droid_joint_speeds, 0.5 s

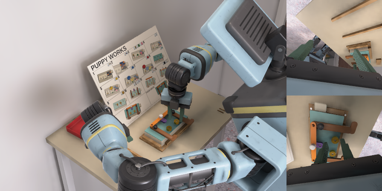R joints 120 2 -88 90 89 -93 155, 447 69 78, -1 -1 -100, -92 -38 1, 33. L joints 137 65 -109 97 -54 93 -103, 443 340 113, -35 -37 -86, 74 -67 -1, 110. Torso joints 347. Base. Camera -161 980 1068, 50 -59 -63, -77 -64 -1

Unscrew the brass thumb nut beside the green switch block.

[-0.04, 0.01, -0.03, 0.02, -0.04, 0.03, 0.01, 0.70, 0.00, 0.00, 0.00, 0.00, 0.00, 0.00, 0.00, 0.00, 0.000, 0.000, 0.000, 0.000]
